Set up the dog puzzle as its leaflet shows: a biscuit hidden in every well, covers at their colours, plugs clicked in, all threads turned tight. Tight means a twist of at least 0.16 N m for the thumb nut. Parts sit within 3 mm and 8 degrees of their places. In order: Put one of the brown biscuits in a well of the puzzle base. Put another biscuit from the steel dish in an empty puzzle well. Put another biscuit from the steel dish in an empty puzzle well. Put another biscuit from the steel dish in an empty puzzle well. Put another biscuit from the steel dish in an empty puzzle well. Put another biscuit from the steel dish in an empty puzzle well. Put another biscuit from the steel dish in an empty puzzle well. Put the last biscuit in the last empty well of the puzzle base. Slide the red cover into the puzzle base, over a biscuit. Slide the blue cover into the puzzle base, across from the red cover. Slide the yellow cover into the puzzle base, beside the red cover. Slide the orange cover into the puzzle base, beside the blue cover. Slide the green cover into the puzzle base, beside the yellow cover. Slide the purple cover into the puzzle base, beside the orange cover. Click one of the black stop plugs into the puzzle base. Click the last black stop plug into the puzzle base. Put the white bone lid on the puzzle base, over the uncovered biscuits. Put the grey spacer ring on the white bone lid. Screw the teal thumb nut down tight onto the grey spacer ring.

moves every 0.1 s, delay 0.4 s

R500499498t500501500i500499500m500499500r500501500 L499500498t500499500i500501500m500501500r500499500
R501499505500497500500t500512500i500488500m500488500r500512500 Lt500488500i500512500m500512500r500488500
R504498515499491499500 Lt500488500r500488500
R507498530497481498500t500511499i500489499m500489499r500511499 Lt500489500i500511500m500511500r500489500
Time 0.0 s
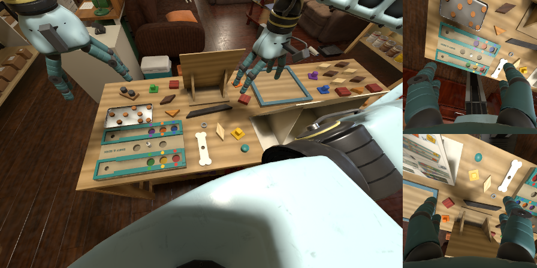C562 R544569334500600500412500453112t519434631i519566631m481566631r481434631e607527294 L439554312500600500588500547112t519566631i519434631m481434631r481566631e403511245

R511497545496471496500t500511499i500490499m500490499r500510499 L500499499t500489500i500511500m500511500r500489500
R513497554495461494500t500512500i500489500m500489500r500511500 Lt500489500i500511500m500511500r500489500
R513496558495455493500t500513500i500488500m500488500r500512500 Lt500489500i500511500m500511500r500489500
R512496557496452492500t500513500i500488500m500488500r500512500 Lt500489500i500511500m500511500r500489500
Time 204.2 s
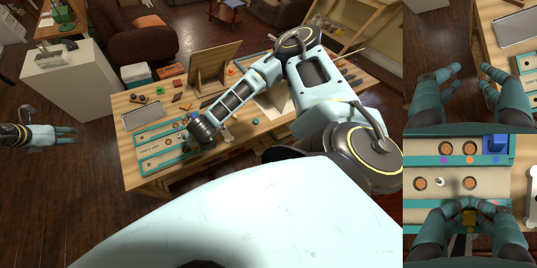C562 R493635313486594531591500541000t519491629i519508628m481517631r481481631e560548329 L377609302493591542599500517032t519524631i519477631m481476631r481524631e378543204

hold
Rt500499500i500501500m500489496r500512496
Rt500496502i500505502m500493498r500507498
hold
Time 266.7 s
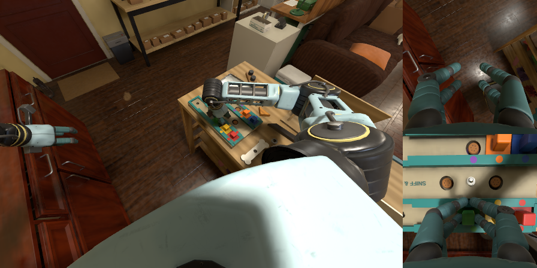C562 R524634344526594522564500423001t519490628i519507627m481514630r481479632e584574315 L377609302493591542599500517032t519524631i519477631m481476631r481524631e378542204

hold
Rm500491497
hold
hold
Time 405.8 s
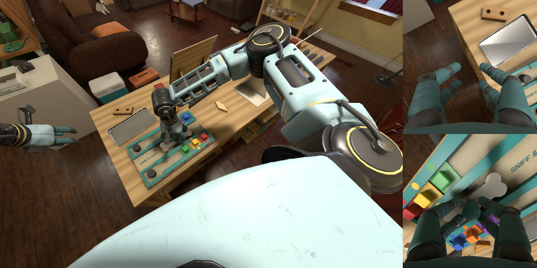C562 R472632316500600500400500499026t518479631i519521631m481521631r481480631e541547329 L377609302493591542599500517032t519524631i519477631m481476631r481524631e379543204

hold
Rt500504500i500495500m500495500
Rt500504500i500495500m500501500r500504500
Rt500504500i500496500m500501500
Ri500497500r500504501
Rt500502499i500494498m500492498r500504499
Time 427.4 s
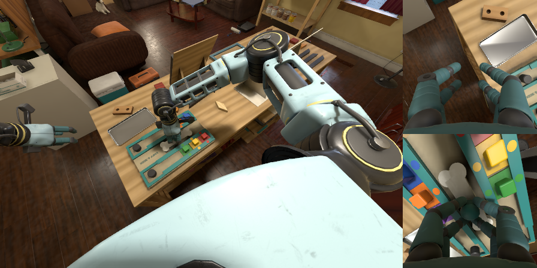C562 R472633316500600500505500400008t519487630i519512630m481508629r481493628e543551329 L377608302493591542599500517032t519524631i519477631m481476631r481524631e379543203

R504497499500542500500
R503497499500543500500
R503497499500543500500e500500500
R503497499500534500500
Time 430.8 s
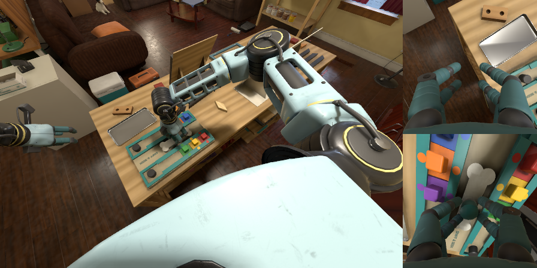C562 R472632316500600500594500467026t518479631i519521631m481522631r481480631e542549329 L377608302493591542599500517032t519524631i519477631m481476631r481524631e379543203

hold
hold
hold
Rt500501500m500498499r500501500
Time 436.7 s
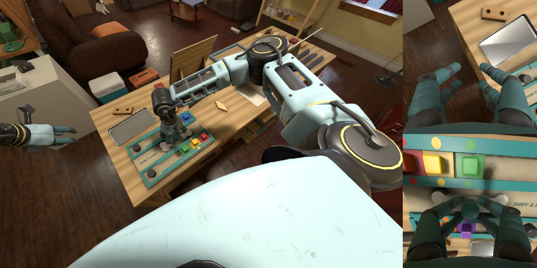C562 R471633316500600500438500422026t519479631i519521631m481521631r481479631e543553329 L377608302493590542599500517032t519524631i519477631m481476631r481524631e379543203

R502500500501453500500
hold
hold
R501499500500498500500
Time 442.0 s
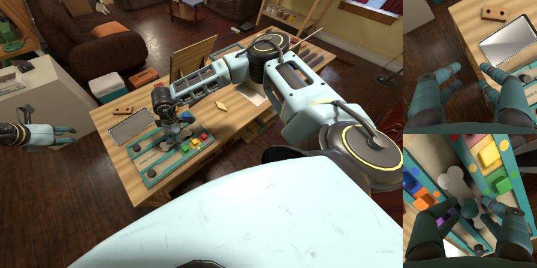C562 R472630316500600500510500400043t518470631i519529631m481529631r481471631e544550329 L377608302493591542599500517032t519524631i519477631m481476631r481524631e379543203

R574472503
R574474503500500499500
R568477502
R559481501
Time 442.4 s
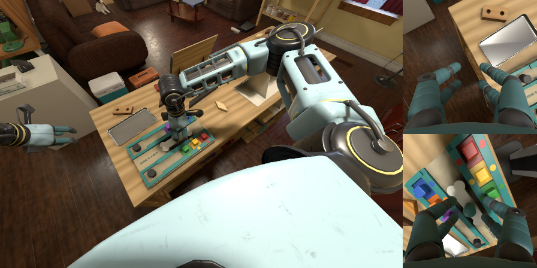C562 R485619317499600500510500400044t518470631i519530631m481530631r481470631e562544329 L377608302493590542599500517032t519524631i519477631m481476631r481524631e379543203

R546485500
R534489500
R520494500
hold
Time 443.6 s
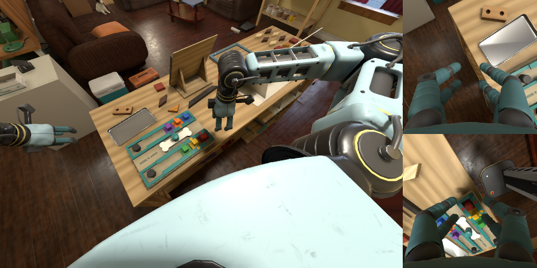C562 R519607319500600500510500400044t518470631i519530631m481530631r481470631e595544314 L377608302493591542599500517032t519524631i519477631m481476631r481524631e378543204

R451515497500459500500t500511497i500484495m500484495r500516495
R450515496501455501500t500504499i500494498m500494498r500506498
R451515496501453501500t500508498i500487496m500488496r500513496
R452515496500453501500t500496501i500506502m500507502r500493502
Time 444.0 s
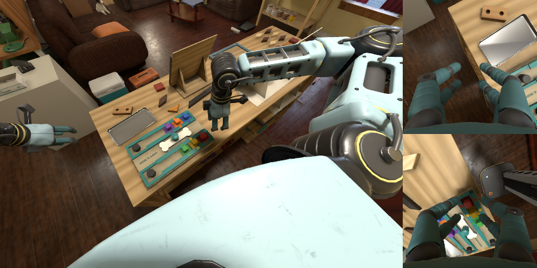C562 R511609319500600500526500403034t518475631i519526631m481524631r481476631e585542321 L377608302493591542599500517032t519524631i519477631m481476631r481524631e378543204

R451515496500453501500t500495502e446505511
R451516496500454502500i500508503e448506508 Le500501501
R453517497500458502500e450507504
R458517497501463502500
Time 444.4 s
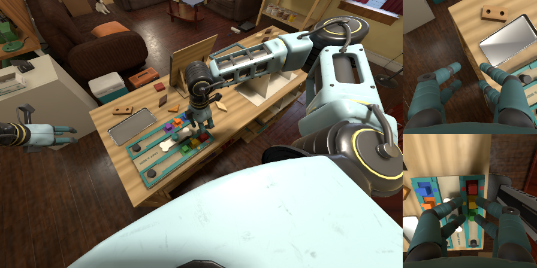C562 R495614318501600500570499429015t518483629i519514628m481513628r481487628e567543328 L377608302493591542599500517032t519524631i519477631m481476631r481524631e378543203

R468519498501472501500
R479517498501480501500
R490512499500488501500
hold
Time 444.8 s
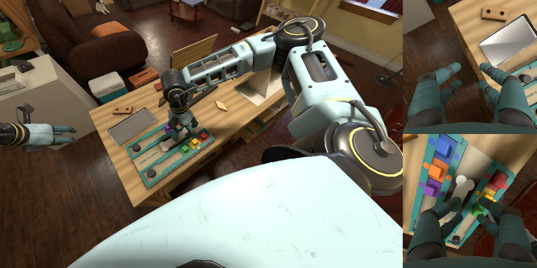C562 R479620317501600499596499472028t518477631i519522631m481522631r481478631e550545330 L377608302493591542599500517032t519524631i519477631m481476631r481524631e379543203

R500502500
hold
hold
hold
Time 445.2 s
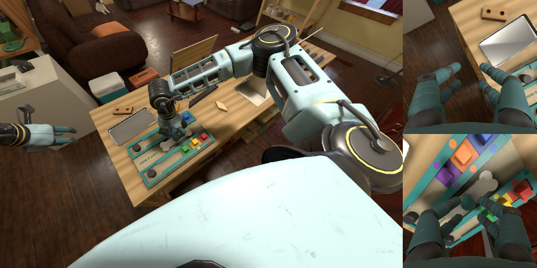C562 R472625316501600500600499495029t518477631i519522631m481522631r481478631e544547329 L377608302493591542599500517032t519524631i519477631m481476631r481524631e379543203

hold
R501507499500500501500
R501514499
R501517499
R501515500
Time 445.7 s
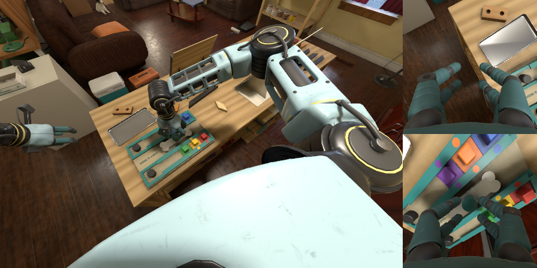C562 R471626317501600500600499496029t518477631i519522631m481522631r481478631e543548329 L377608302493591542599500517032t519524631i519477631m481476631r481524631e379543203

hold
hold
hold
hold
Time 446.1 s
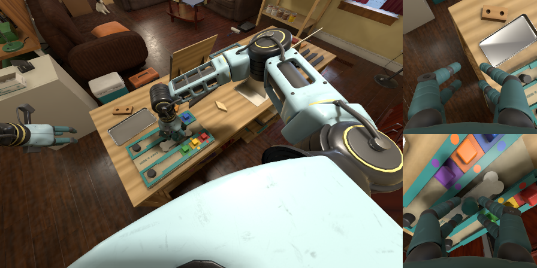C562 R471630316500600500600500496029t518477631i519522631m481522631r481478631e543550329 L377608302493591542599500517032t519524631i519477631m481476631r481524631e379543203

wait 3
R501501499t500506500i500495500m500491500r500510500
R501502499
Rt500506500i500495500m500496500r500505500
Rt500506500i500495500r500504500
Ri500495500m500501500r500499500
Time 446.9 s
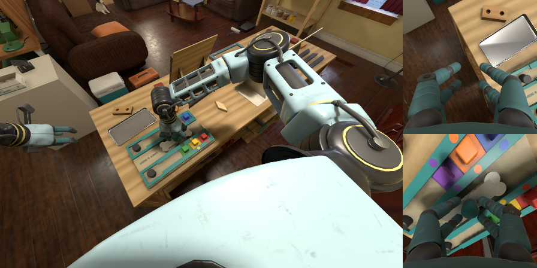C562 R471632317500600500600500496026t518479631i519521631m481521631r481479631e543551329 L377608302493591542599500517032t519524631i519477631m481476631r481524631e379543203

Rt500505498i500492497m500490497r500509497
R502500500t500509495i500485493m500481493r500517493
hold
Ri500489495m500485494r500514494
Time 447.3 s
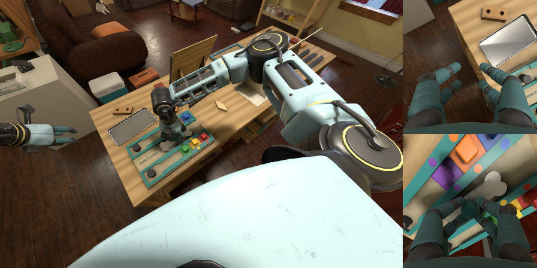C562 R471632316500600500600500496012t518486632i519515631m481517631r481485631e542551329 L377608302493590542599500517032t519524631i519477631m481476631r481524631e379543203

Ri500489495m500485493r500515493
Rt500507497i500488494m500484492r500516492
R501499500501501500500i500487494m500483492r500517492
R501499500501503501500t500508496i500486493m500481491r500518491
R501499500501506501500t500510495i500482491m500478489r500521489
R501498500500508501500t499512494i500480489m500476487r500524487
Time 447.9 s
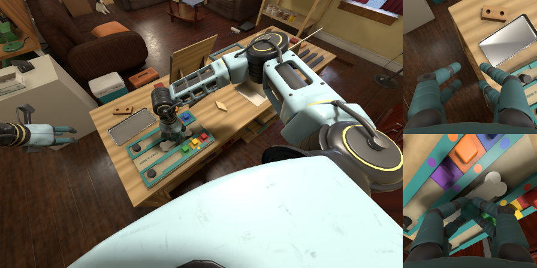C562 R471632316500600500600500496005t519489629i519511629m481514630r481488630e542551329 L377608302493590542599500517032t519524631i519477631m481476631r481524631e379543203

R501498500500509500500t499513494i500478488m500474486r500526486
R501498500500509500500t499514493i500478487m500474485r500526485
R501498500501509500500m500474486
R501497500501509500500t500513494i500480489m500475487r500524487
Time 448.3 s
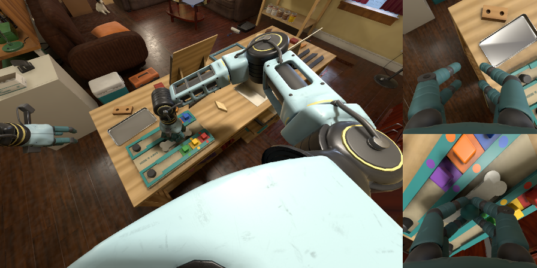C562 R471633316499600500600501490003t519490628i519510629m481512629r481489630e543551329 L377608302493590542599500517032t519524631i519477631m481476631r481524631e378543203

R501497500501509500500m500476487r500523487
R501497500500508500500t499511495i500482490m500477488r500522488
R501497500500506500500t499509496i500483491m500478489r500521489
R501497500500505500500t499508496i500485492m500480490r500519490
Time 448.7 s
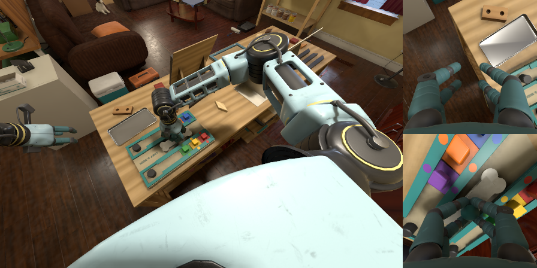C562 R471633316500600500598500481001t519491628i519509628m481511629r481490629e543551329 L377608302493591542599500517032t519524631i519477631m481476631r481524631e379543203

R501499499500499500500t499508497m500481491r500518491
hold
hold
Rt499508496
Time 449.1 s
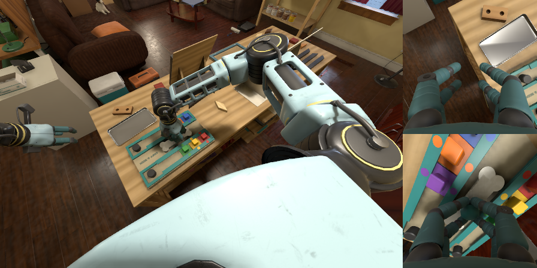C562 R471633316500600500597500474000t519492628i519509629m481511630r481490629e543552329 L377608302493591542599500517032t519524631i519477631m481476631r481524631e379543203

hold
Rt499506497i500487494m500483492r500516492
Ri500489494m500485493r500515493
Rt499505498i500490495m500485494r500514494
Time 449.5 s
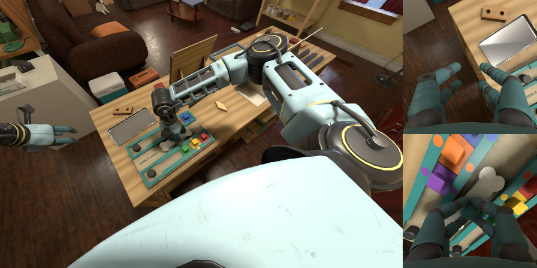C562 R471633316500600500597500476001t519491629i519509629m481512630r481490630e542552329 L377608302493591542599500517032t519524631i519477631m481476631r481524631e378543203

Rm500486494
Rt499505498r500513494
Rt499504498i500490495m500486494
R501500499501502500500m500487494r500512494
R501500499501504500500i500491496m500487495r500512495
R501500500500505500500
R501499500500505500500t499505498i500490495m500486494r500513494
R501499500500505500500
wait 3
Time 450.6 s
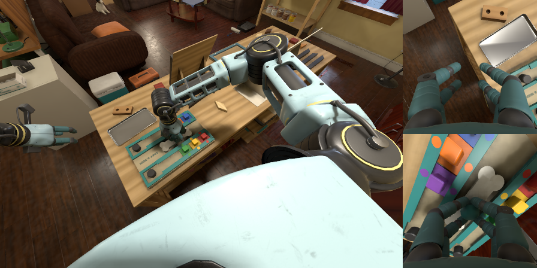C562 R471633316500600500596500472002t519491629i519509629m481512630r481490629e542552329 L377608302493590542599500517032t519524631i519477631m481476631r481524631e378543203

Ri500491496r500512495
Rt499501500i500496498m500492497r500507497
Rt499494501i500505500m500501499r500497500
Rt499489502i500511502m500508501r500489502
Rt500489502i500512502m500509501r500488502
Rt500492501i500512502m500509501r500487502
R502500499500501500500t500497501m500505501
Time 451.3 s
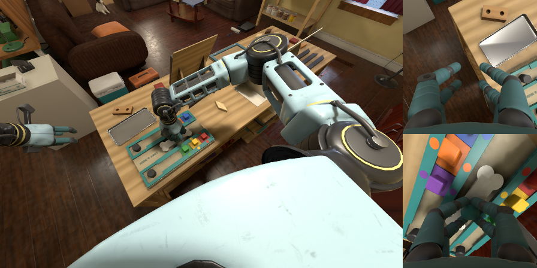C562 R471633316500600500595500470003t519490629i519510629m481512630r481490629e543552329 L377608302493590542599500517032t519524631i519477631m481476631r481524631e379543203

Ri500502501m500501500r500498500
Rt500501500i500499500r500501500
hold
hold
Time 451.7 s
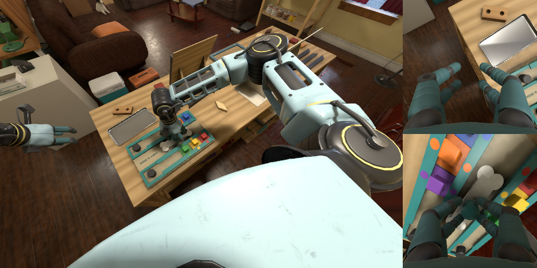C562 R471633317500600500595500470027t519478631i519521631m481521631r481479631e543552329 L377608302493591542599500517032t519524631i519477631m481476631r481524631e379543203

R501497500t500491500i500508500m500509500r500491500
R502494500i500509500r500491500
R503485500
R507477499
R522469500
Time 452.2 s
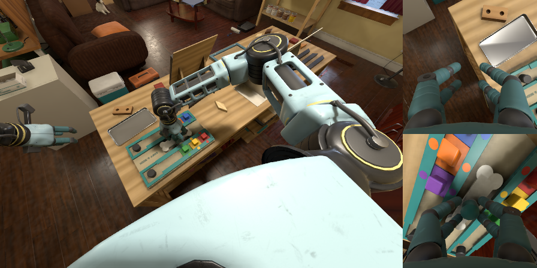C562 R471633316500600500595500469030t519477631i519523631m481523631r481477631e543552329 L377608302493590542599500517032t519524631i519477631m481476631r481524631e379543203

R539464501
R557465502
R569469503
R574472503
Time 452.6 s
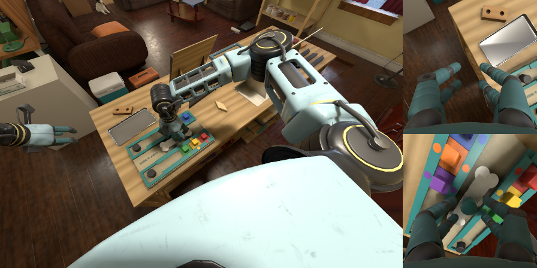C562 R473626316500600500595500469044t519470631i519531631m481530631r481470631e546549330 L377608302493591542599500517032t519524631i519477631m481476631r481524631e379543203

R574475502
R568478502
R559481501
R546485501
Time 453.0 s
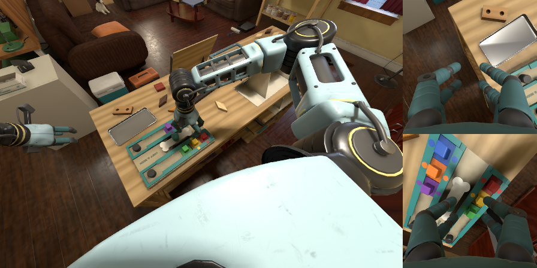C562 R493615318499600500595501469045t519470631i519531631m481531631r481469631e568543328 L377608302493590542599500517032t519524631i519477631m481476631r481524631e378543203

R534489500
R520493500
R510497500500500499500
hold
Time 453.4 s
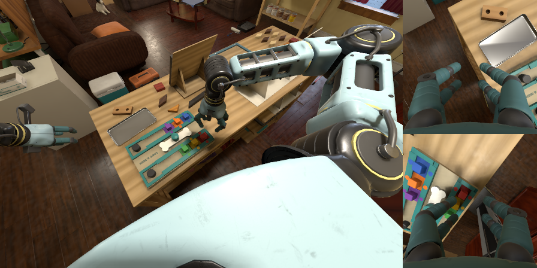C562 R513608319499600500595501469045t519470631i519531631m481531631r481469631e590543318 L377608302493590542599500517032t519524631i519477631m481476631r481524631e378543203

hold
hold
hold
hold
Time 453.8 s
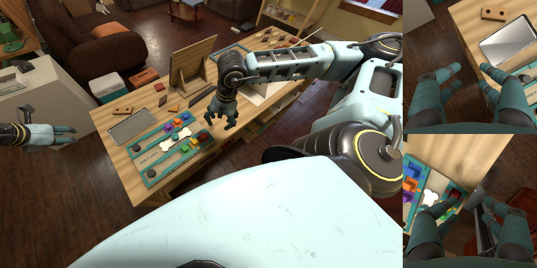C562 R518607319499600500595501469045t519470631i519531631m481531631r481469631e595544314 L377608302493591542599500517032t519524631i519477631m481476631r481524631e378543204

hold
hold
hold
hold
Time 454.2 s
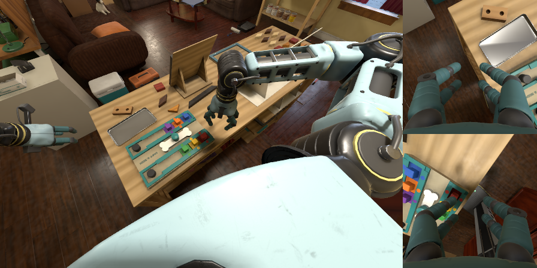C562 R518607319500600500595500469045t519470631i519531631m481531631r481469631e595544314 L377608302493591542599500517032t519524631i519477631m481476631r481524631e378543204

hold
hold
hold
hold
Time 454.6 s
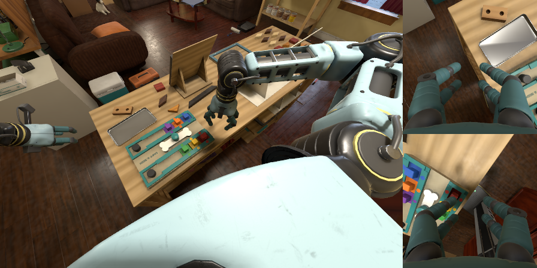C562 R518607319500600500595500469045t519470631i519531631m481531631r481469631e595544314 L377608302493591542599500517032t519524631i519477631m481476631r481524631e378543204

done
